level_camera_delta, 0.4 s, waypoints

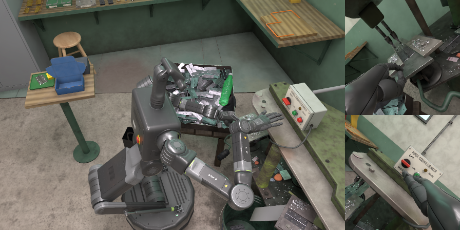R 437 1062 854, 42 88 21, 78 -47 41, 28, tips 56 104 75, 26 140 102, 5 153 102, -17 144 97, -39 120 88. L 336 1341 1098, 20 98 6, -93 21 -29, 0, tips 33 -78 95, 29 -110 121, 5 -40 64, -10 -38 58, -22 -38 54. Base. Camera 2017, -2 74 67, 100 2 0

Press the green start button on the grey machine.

R500500500500500500501t500500500i500503496m500500500r500500501l500502497 L507504503500500500500t500500500i499500500m500500500r500500500l500500500
